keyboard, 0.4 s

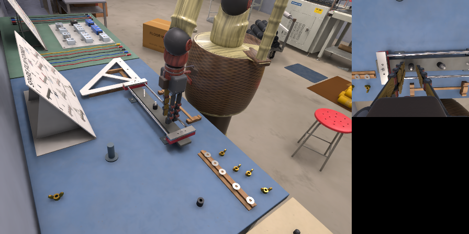R 31 517 657, 0 100 0, -55 0 83, 34. Base. Camera 605, 7 63 78, 99 -11 0

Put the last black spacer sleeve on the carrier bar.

> d31 r24 s91
